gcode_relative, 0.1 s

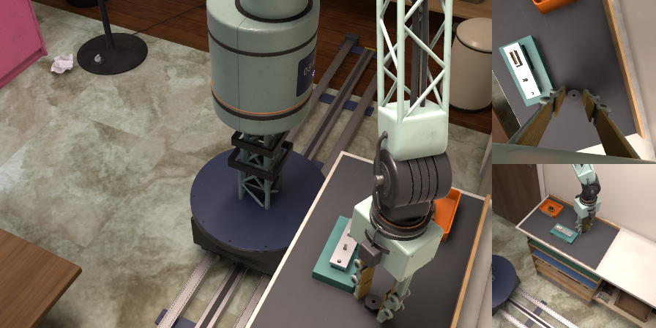R 508 -590 47, 0 0 -100, 88 -47 0, 48. Base. Camera 546 -1182 976, -31 62 -72, 90 44 -1

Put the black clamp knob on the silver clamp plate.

G91 G1 X0.0 Y0.0 Z0.0 A-0.4 B-0.2 C0.0 S8.0
